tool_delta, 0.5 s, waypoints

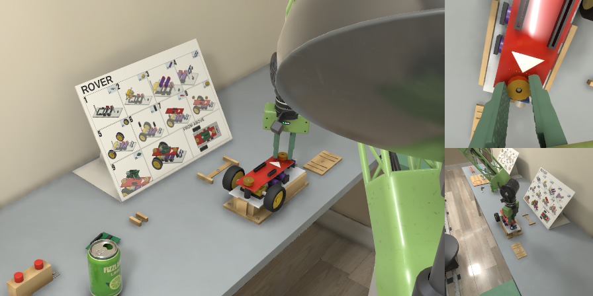R 191 906 1419, 0 100 -1, -99 0 13, 24. Base. Camera 1794, 2 53 85, 100 -4 0

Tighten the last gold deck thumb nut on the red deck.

R500500501500499592476 B500499500
